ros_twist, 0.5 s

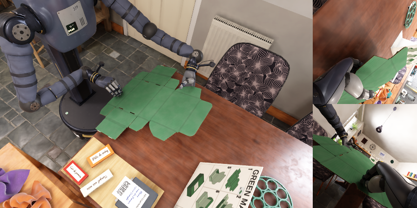R 369 -14 734, 76 9 -64, 64 7 77, 0, tips 12 50 121, 20 49 125, 3 51 125, -13 51 122, -28 53 109. L 676 121 834, -1 -100 8, -41 8 91, 71, tips 15 -4 125, 21 -90 125, 4 -90 125, -13 -90 122, -28 -92 108. Base. Camera 865 -444 1612, -28 47 -84, 81 59 6

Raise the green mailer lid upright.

right_twist: {linear: {x: 0.072, y: 0.006, z: 0.098}, angular: {x: 0.00, y: 0.00, z: 0.00}}
right_gripper: {position: 0.000}
right_thumb: {thumb_x: 0.000, thumb_y: -0.003, thumb_z: 0.004}
right_index: {index_x: 0.000, index_y: 0.002, index_z: 0.002}
right_middle: {middle_x: 0.000, middle_y: 0.001, middle_z: 0.002}
right_ring: {ring_x: 0.000, ring_y: -0.001, ring_z: -0.002}
right_little: {little_x: 0.000, little_y: -0.002, little_z: 0.000}
left_twist: {linear: {x: 0.000, y: 0.000, z: -0.001}, angular: {x: 0.00, y: 0.00, z: 0.00}}
left_gripper: {position: 0.071}
left_thumb: {thumb_x: 0.000, thumb_y: 0.000, thumb_z: 0.000}
left_index: {index_x: 0.000, index_y: 0.000, index_z: 0.000}
left_middle: {middle_x: 0.000, middle_y: 0.000, middle_z: 0.000}
left_ring: {ring_x: 0.000, ring_y: 0.000, ring_z: 0.000}
left_little: {little_x: 0.000, little_y: 0.000, little_z: 0.000}
cmd_vel: {linear: {x: 0.000, y: 0.000}, angular: {z: 0.000}}
